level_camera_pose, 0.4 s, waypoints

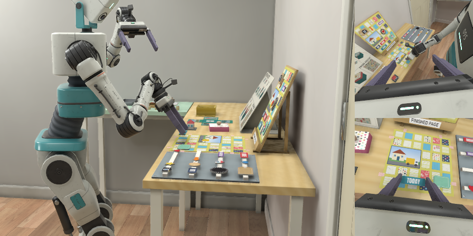R 29 383 1829, 57 82 -9, -14 -1 -99, 83. L -162 37 2009, 39 66 -65, -87 2 -50, 128. Base. Camera 1236, 0 18 98, 100 0 0
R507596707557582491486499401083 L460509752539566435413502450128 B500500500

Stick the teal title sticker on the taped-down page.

R507601719558581492486500401068 L459509752539566435413503451128
